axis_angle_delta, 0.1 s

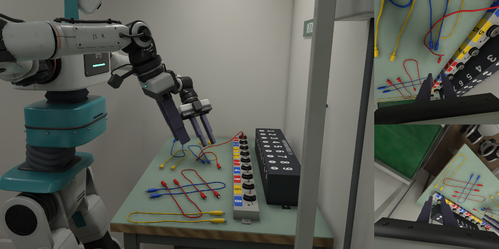R 438 -236 1031, 37 20 -91, -48 87 0, 26. L 478 237 885, 43 -41 -80, 82 56 15, 27. Base. Camera 551 -1053 1251, -12 97 -22, 99 12 1

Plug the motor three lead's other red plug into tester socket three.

right position: 0.0 0.0 0.0
left position: 0.7 0.0 -0.3; rotation: -0.44 0.50 0.75 22.1
base: 0.0 0.0 0.0
